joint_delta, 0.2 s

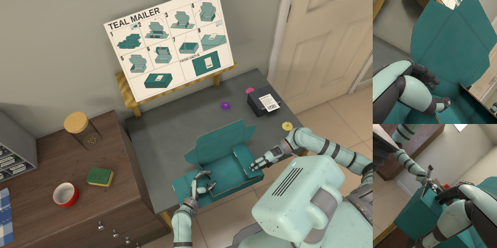R joints 25 48 -23 113 128 -69 -45, 390 -105 817, -2 53 -85, -3 84 53, 81, tips 13 -11 103, 18 89 104, 3 90 105. L joints 0 25 -12 114 113 -36 9, 423 101 824, 5 -100 -8, -99 -4 -14, 30, tips 17 -21 104, 17 -64 105, 4 -63 105. Torso joints 178. Base. Camera 41 224 1876, 54 -10 -84, -35 -93 -12

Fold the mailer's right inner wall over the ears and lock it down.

R501491489506467516511500t500500500i500500500m500497500 L498494503495507496491511t496507500i500498500m499496500 B500500500
